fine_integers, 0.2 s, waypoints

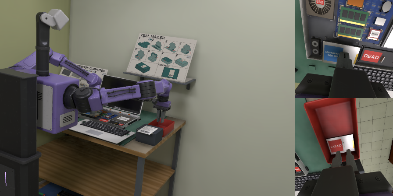R 565 -439 910, 0 0 -100, 1 -100 0, 16. L 489 7 878, 0 0 -100, 0 -100 0, 2. Base. Camera -1002 -1055 1486, 88 40 -26, 44 -89 10
56458,-43917,90950,31399,89,-51,1613,48853,682,87815,-31403,-43,-56,213,0,0,0

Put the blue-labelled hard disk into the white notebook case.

56445,-43935,91011,31357,73,-27,1613,48765,862,86415,-31400,-83,-59,0,0,1,5
